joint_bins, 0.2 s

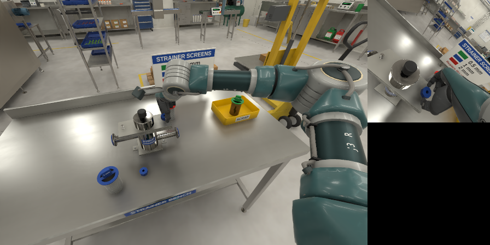R joints 105 46 -100 109 -112 68 -118, 576 -98 144, 0 -1 -100, 99 13 0, 21, tips 15 22 124, 15 72 125, 6 44 74, -10 41 66, -22 39 59. Torso joints 668. Base. Camera 133 -29 515, 70 -23 -68, -31 -95 0

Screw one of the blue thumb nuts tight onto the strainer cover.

125 134 131 122 146 111 80 25 128 128 128 128 128 128 127 128 129 128 127 128 128 127 128 128 128 128 128
